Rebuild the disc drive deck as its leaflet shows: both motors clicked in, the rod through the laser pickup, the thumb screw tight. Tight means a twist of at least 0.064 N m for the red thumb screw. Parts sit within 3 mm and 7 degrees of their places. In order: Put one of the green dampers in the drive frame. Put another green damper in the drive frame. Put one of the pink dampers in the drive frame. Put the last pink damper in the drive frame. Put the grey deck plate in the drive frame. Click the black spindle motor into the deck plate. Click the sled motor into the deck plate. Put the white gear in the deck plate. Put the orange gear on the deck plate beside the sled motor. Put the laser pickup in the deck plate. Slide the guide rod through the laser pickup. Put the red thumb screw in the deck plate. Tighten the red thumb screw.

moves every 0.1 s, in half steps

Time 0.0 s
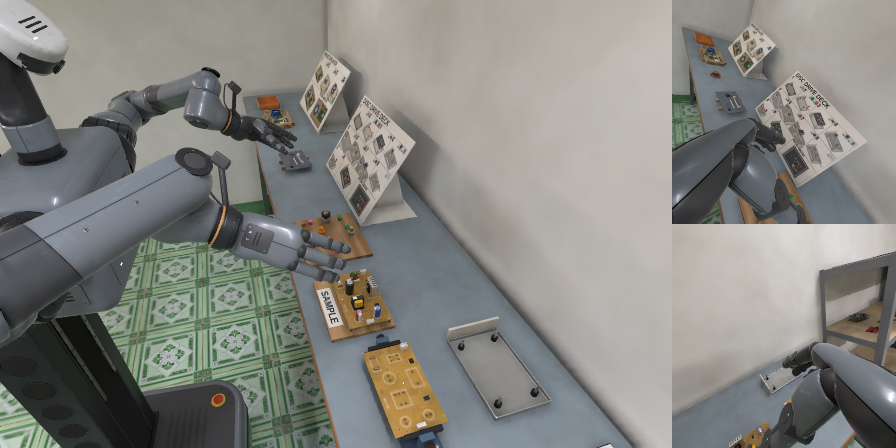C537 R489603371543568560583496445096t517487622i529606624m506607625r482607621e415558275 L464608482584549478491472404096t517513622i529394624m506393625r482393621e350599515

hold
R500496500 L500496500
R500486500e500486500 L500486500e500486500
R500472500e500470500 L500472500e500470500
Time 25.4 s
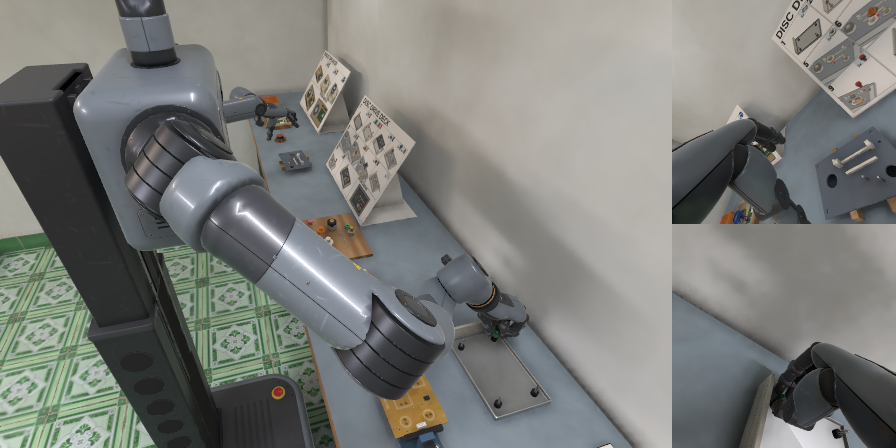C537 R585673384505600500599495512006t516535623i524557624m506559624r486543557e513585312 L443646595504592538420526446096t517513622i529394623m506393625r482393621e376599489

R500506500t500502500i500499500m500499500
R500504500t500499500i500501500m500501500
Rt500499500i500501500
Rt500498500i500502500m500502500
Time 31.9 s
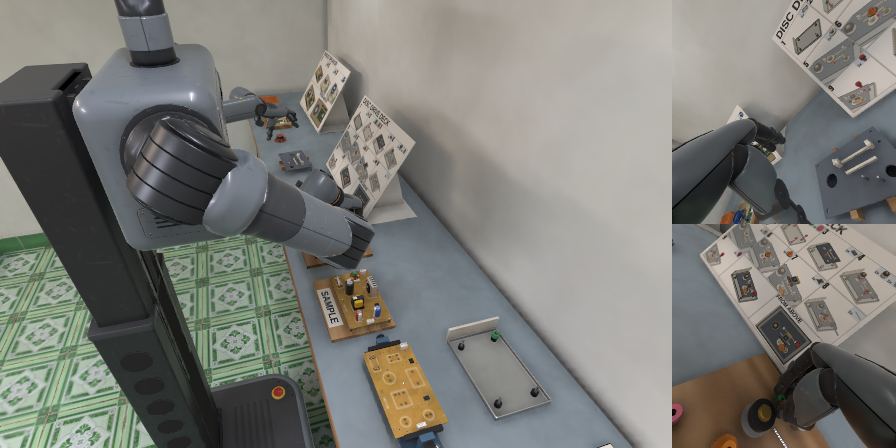C537 R504674482504600504574494567007t516534624i524558625m506558625r487540566e501603377 L443646595504592538420526446096t517513622i529394623m506393625r482393621e376599489

R502496499
R502482499t501513496i500495498m500493497r500500497
R500468500t501511497r500500497
R498462499
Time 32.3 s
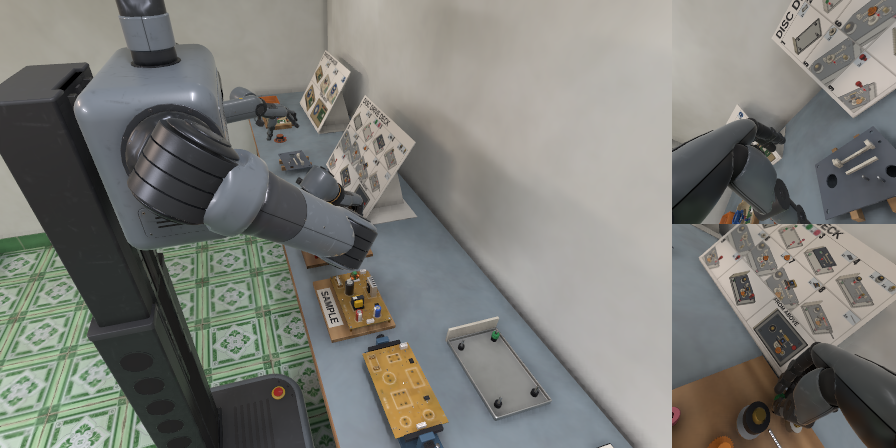C537 R504670482504600504574494567005t517536624i524558624m506558625r487540562e502602376 L444647596504592538420526446096t517513622i529394623m506393625r482393621e376599489

R500468500r500500497
hold
R500496500
Rr500501498
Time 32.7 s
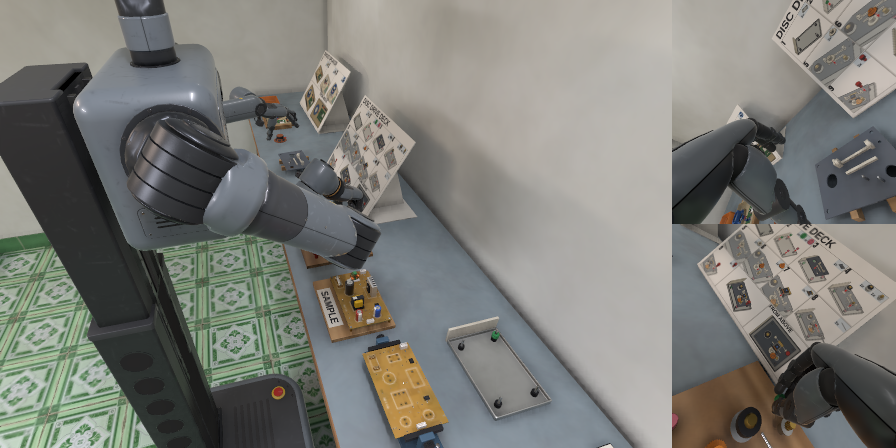C537 R504666482504600504574494567005t517536624i524558624m506558625r487540559e504601376 L443646595504592538420526446096t517513622i529394623m506393625r482393621e376599489

hold
R502482492503504497500
R508452479511508491500t500512496r500501499e523494473
R514444454517510486500
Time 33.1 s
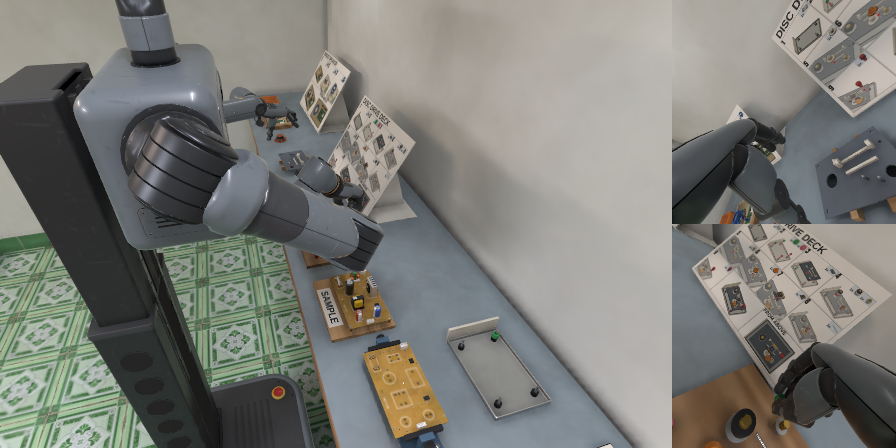C537 R505662480507599508576490565005t517536624i524558624m506558625r487542557e506601373 L443647596504592538420526446096t517513622i529394623m506393625r482393621e376599489

R519460422520512483500
R527480402520514483500e523510401
R541494397519514485500e520504397
R553502401518516489500e515498400
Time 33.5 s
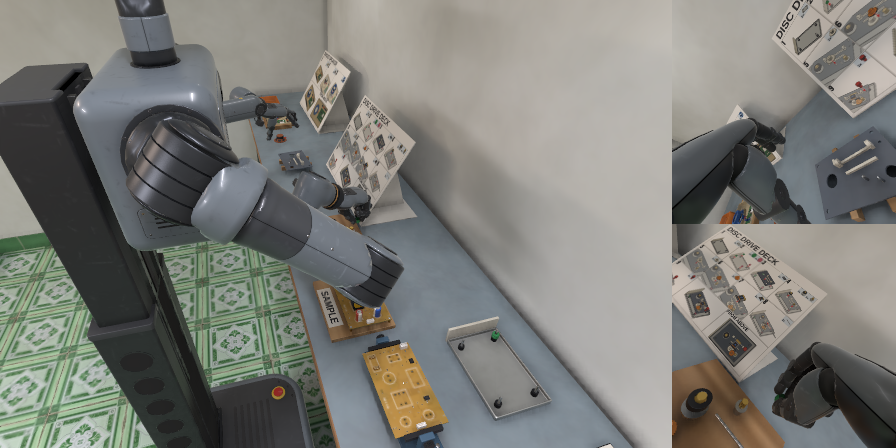C537 R512655462520596521579471554005t516536624i524558624m506558625r487542557e511602353 L443646595504592538420526446096t517513622i529394623m506393625r482393621e376599489

R558504403512516493500e510492403
R560502405507514498500e507484406
R560500405504514501500e504478409
R560502405503514503500e500472415
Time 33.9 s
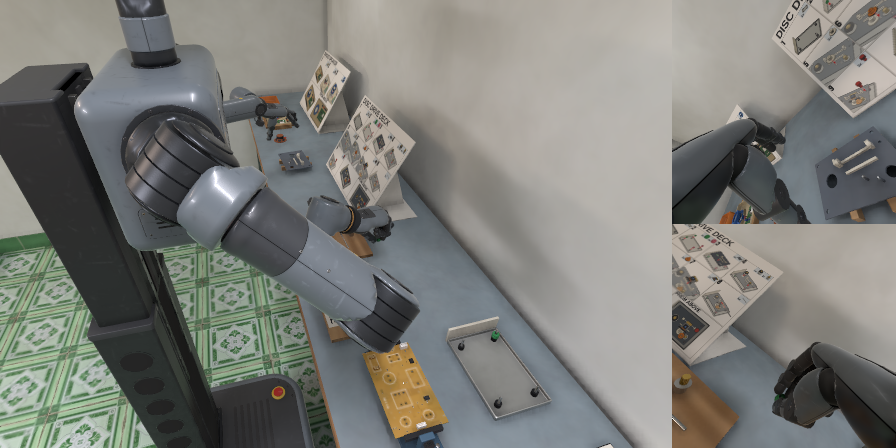C537 R524656442525594525584466543005t516536624i524558624m506558625r487542557e513599333 L443647596504592538420526446096t517513622i529394623m506393625r482393621e375599489

R560502405503514503500e497468418
R559500407501514502500e492466421
R559500407501514502500e489464424
R559500407503514503500e486460427
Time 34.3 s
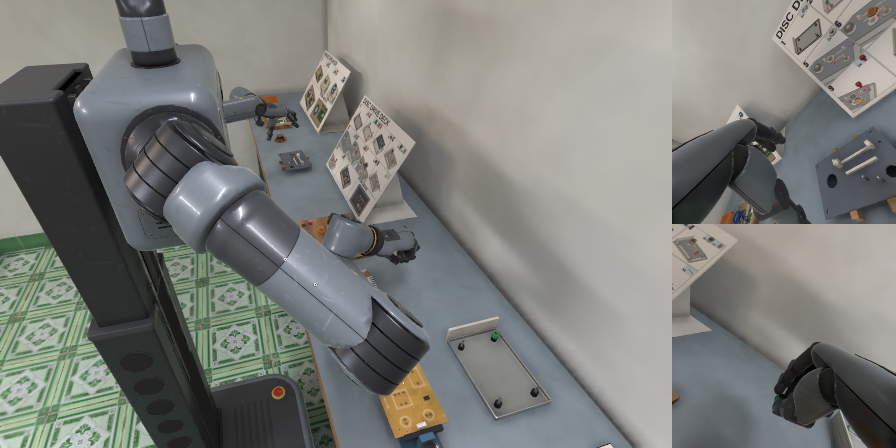C537 R537656421525594524588467534005t516536624i524558624m506558625r487542557e511592316 L443646595504592538420526446096t517513622i529394623m506393625r482393621e375599489

R561500408503514503500e483458432
R561498408500514506500e482456440
R561500408495514511500e486450448
R560500410489514516500e494444458
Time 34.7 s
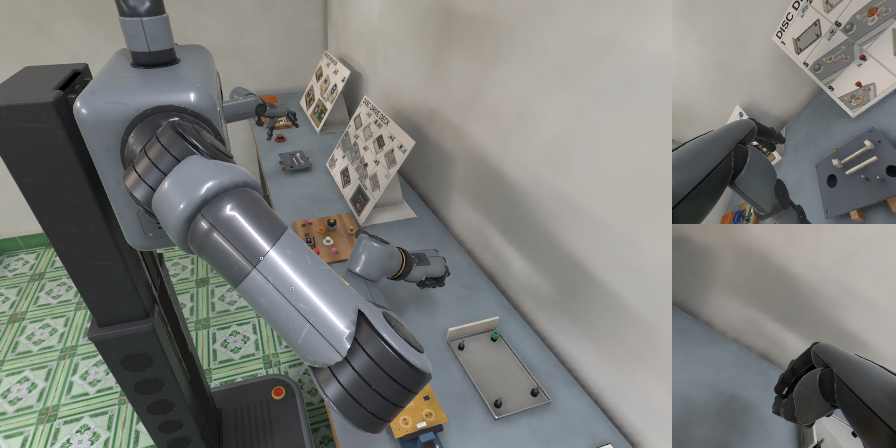C537 R550656401523595521593472524005t516536624i524558624m506558625r487542557e508582302 L443646595504592538420526446096t517513622i529394623m506393625r482393621e376599489

R562500410487514517500e498444470
R559510415484514518500
R551526426482514520500
R540538443483512516500
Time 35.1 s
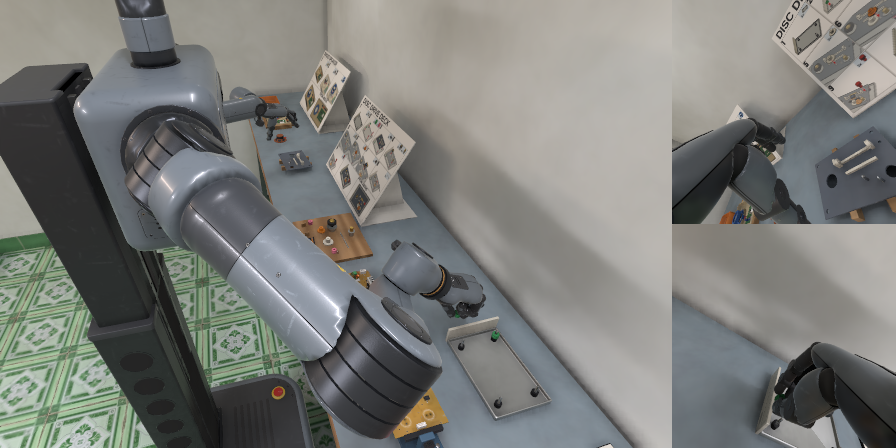C537 R562659383511599509598488517005t516536624i524558624m506558625r487542557e508572298 L443646595504592538420526446096t517513622i529394623m506393625r482393621e375599489

R525544466486510512500
R513536485491506508500
R504518495495502503500
hold
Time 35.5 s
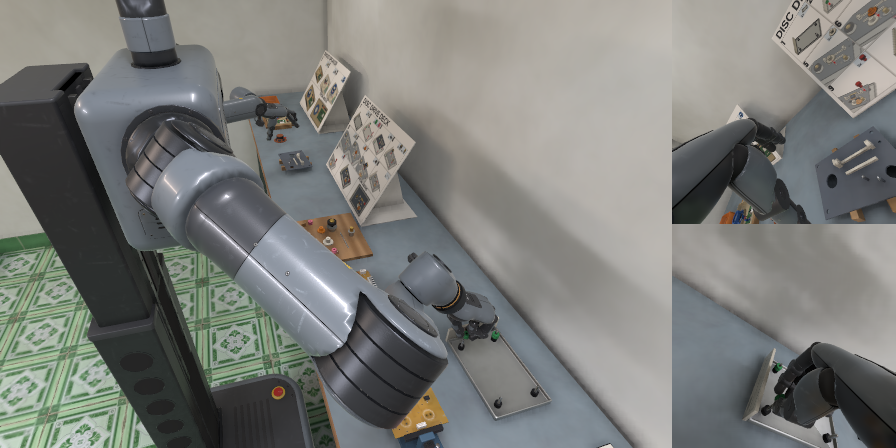C537 R566666377505600501599495513005t516536624i524558624m506558625r487542557e509574300 L444646595504592538420526446096t517513622i529394623m506393625r482393621e375599489

hold
R499498502
hold
hold
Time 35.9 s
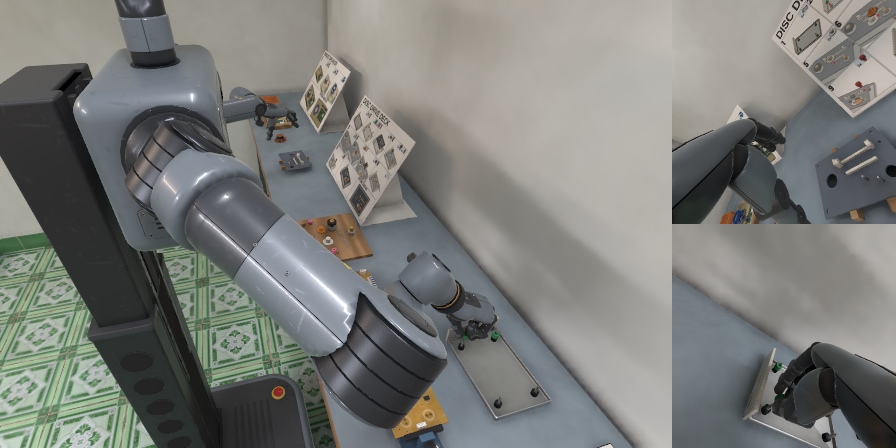C537 R565666378505600501599495513005t516536624i524558624m506558625r487542557e510574300 L443646595504592538420526446096t517513622i529394623m506393625r482393621e375599489

hold
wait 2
R498502501
R498504501
R500506500
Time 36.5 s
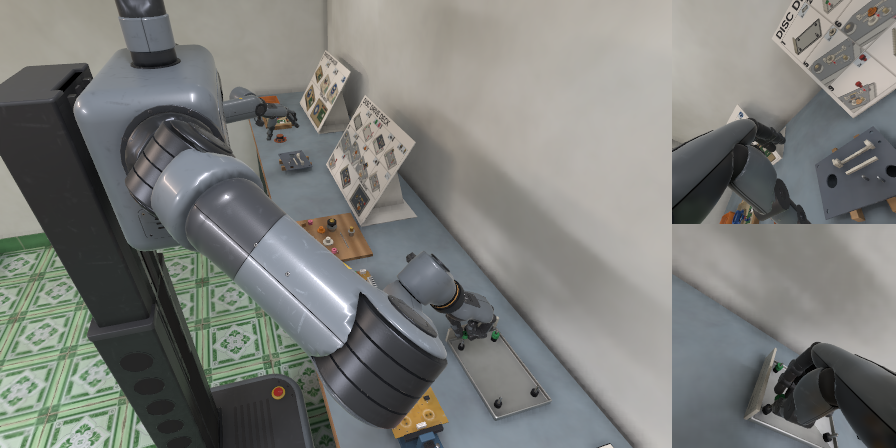C537 R565666378505600501599495513005t516536624i524558624m506558625r487542557e510575300 L443646595504592538420526446096t517513622i529394623m506393625r482393621e375599489

R500508500
R500508500
R501508498
R501508498t501511497m500492497r500501499
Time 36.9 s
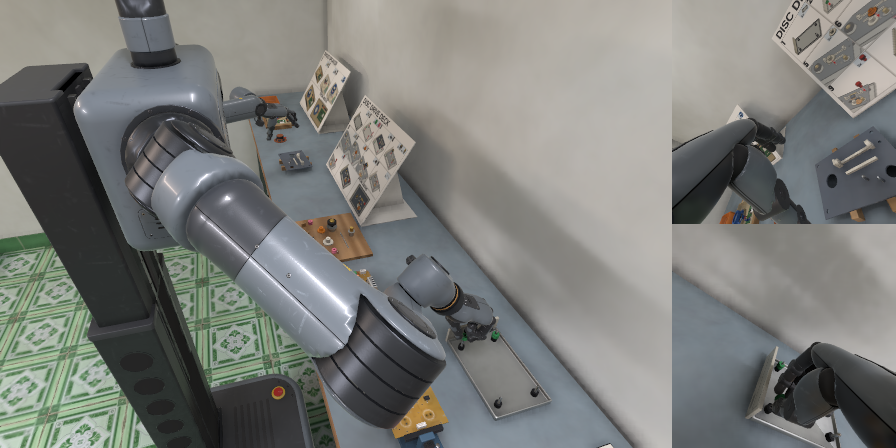C537 R565668378505600501599495513005t516536624i524558624m506558625r487542557e510576301 L443646595504592538420526446096t517513622i529394623m506393625r482393621e375599489

R498508499
R498508499
hold
hold
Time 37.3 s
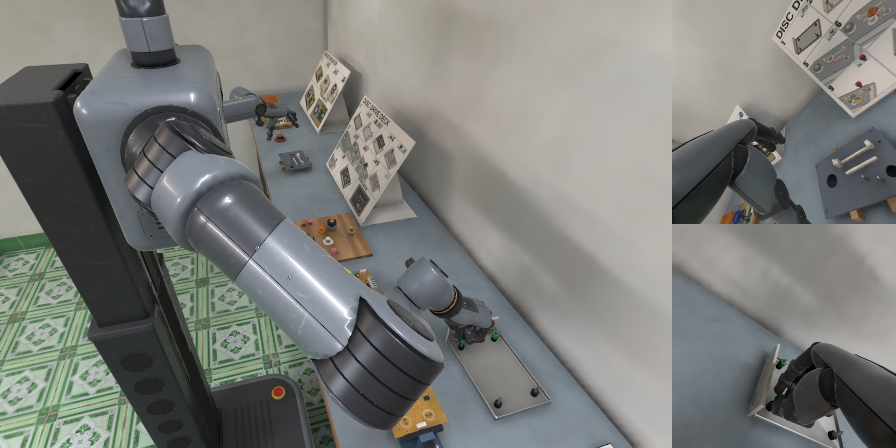C537 R565670378505600501599495513005t516536624i524557624m506558625r486543556e509577301 L443646595504592538420526446096t517513622i529394623m506393625r482393621e375599489

hold
hold
hold
hold
R501500498
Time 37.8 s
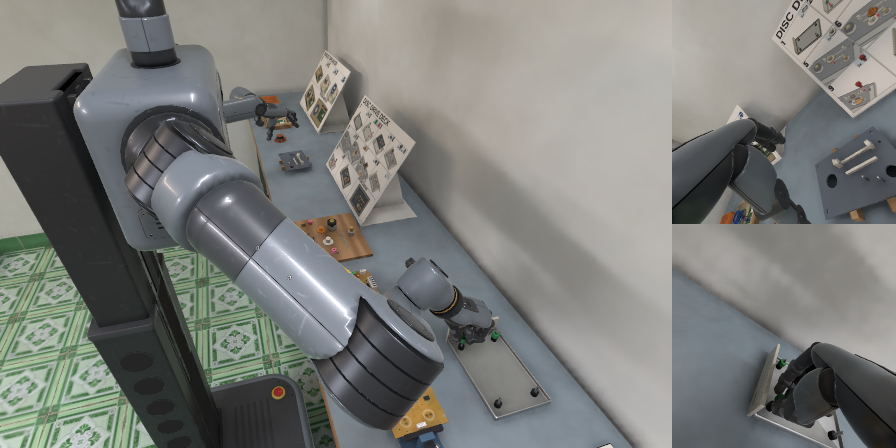C537 R565670378505600501599495513005t516536624i524557624m506558625r486543556e509577301 L443646595504592538420526446096t517513622i529394623m506393625r482393621e375599489

hold
hold
hold
R500504500e503498503
R500508500e503498503
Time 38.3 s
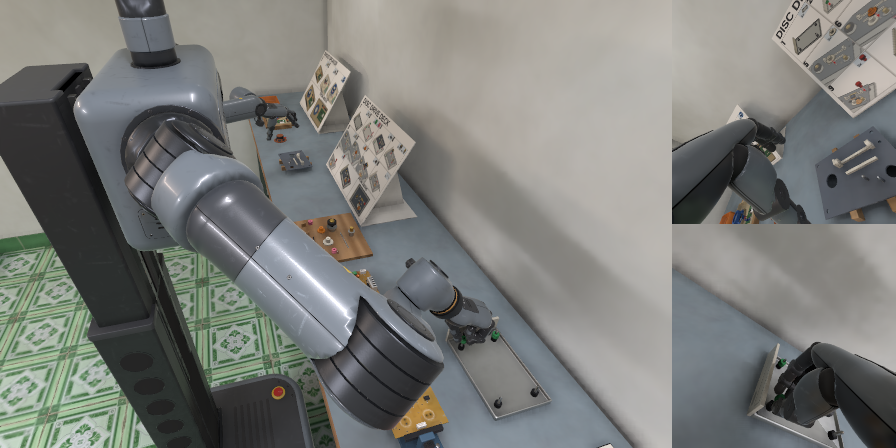C537 R565670377505600501599495513005t516536624i524557624m506558625r486543556e510576301 L443646595504592538420526446096t517513622i529394623m506393625r482393621e375599489

R500512500
R500512500
R500512500
R500510500t501509497i500497499m500494497
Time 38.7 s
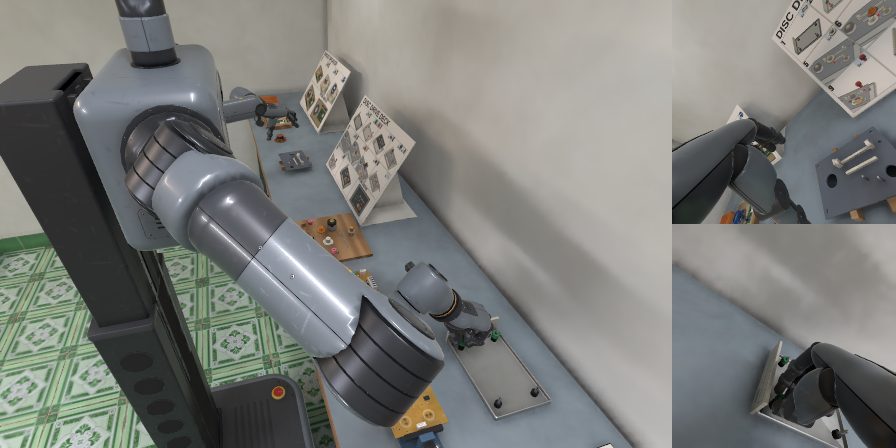C537 R565672378505600501599495513005t516536624i524557624m506558625r486543556e510578302 L443646595504592538420526446096t517513622i529394623m506393625r482393621e375599489

R500508500t500503499i500499500m500498499
Rt500499500i500501500m500501500
Rt500499500i500501500m500501500
Rt500498500i500502500m500502500
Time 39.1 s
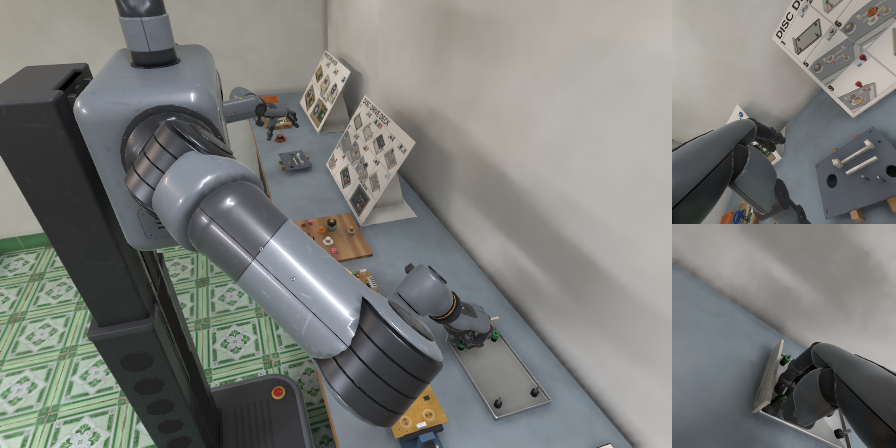C537 R565673378505600501599495513009t516534624i525559624m506559626r486543556e510578302 L443646595504592538420526446096t517513622i529394623m506393625r482393621e375599489

Rt500498500i500503500m500502500
Rt500495500i500505500m500505500r500499502
Rt501497499i500505500m500503499r500499505
Rt501499499i500502500r500499505
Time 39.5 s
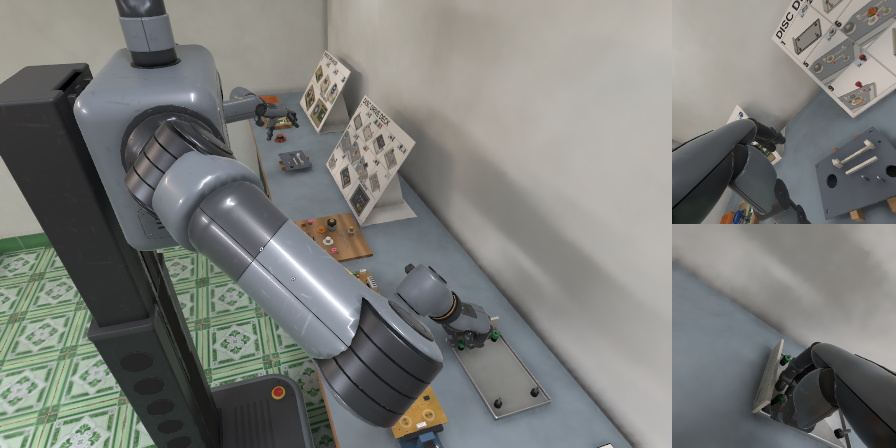C537 R565673377505600501599495513017t516530624i525563624m506563625r487542558e510578302 L443646595504592538420526446096t517513622i529394623m506393625r482393621e375599489

Ri500499500r500499505
Rr500499505
Rr500499505
hold
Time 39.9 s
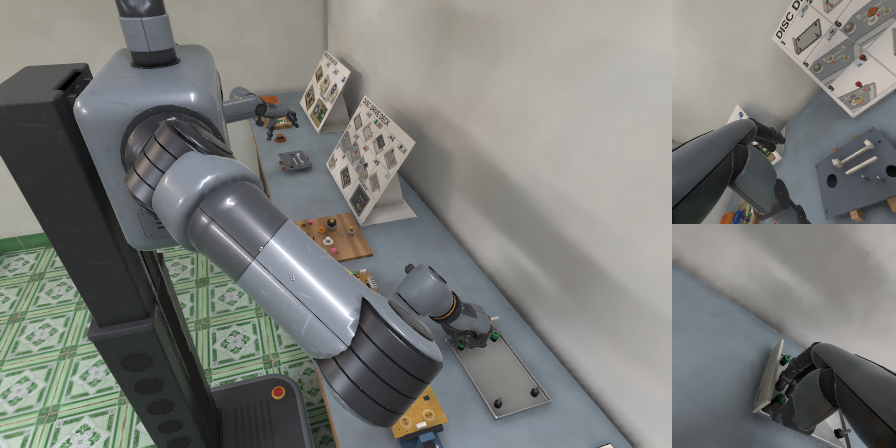C537 R565673378505600501599495513016t517531623i525563624m506563624r487541565e510578302 L443646595504592538420526446096t517513622i529394623m506393625r482393621e375599489

Rm500499500
hold
R500498500
R500490500
R500480500
